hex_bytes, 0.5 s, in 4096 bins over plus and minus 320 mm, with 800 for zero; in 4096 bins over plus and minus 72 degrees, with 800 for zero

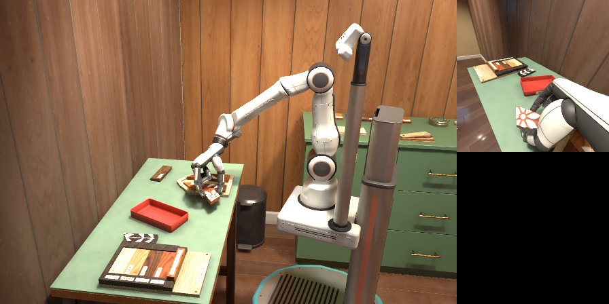R -61 807 1468, 18 89 -43, -92 -1 -40, 27, tips 22 34 177, 22 99 178, 9 64 89, -15 60 80, -31 59 72. Base. Camera 874, 0 40 92, 100 -1 0

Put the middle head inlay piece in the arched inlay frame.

5597F56839DF76449CEA7800800800800800800800800800800800800800800800800800800
